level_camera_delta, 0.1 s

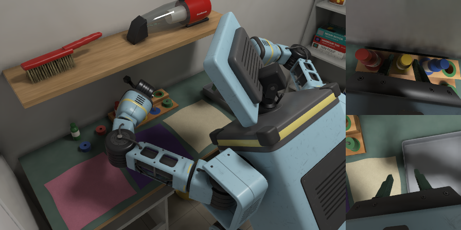R 209 767 1061, -22 95 22, 72 0 69, 57. L -196 825 1006, -36 75 55, 84 0 55, 52. Base. Camera 881, 0 67 74, 100 1 0

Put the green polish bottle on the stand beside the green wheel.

R500500500 L505489492 B500500500
